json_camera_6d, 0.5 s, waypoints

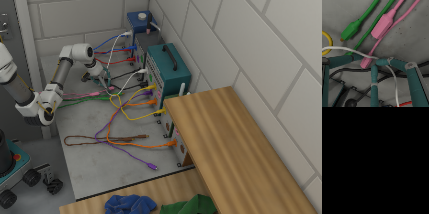R -287 -112 1855, 24 48 84, -44 -72 54, 23, tips 0 -35 200, 5 5 199, -10 3 200. Base. Camera 1372, 13 -65 -75
{"arm": {"position": [-0.287, -0.112, 1.855], "rotation": [-0.866, 0.499, -0.036, -0.437, -0.718, 0.542], "gripper": 0.023, "thumb": [0.000, -0.035, 0.200], "index": [0.005, 0.005, 0.199], "middle": [-0.010, 0.003, 0.200]}, "base": [0.000, 0.000, 0.000]}

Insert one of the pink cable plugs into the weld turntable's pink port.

{"arm": {"position": [-0.307, -0.126, 1.821], "rotation": [-0.865, 0.500, -0.036, -0.437, -0.717, 0.543], "gripper": 0.024, "thumb": [0.000, -0.036, 0.200], "index": [0.007, 0.005, 0.200], "middle": [-0.012, 0.003, 0.201]}, "base": [0.000, 0.000, 0.000]}
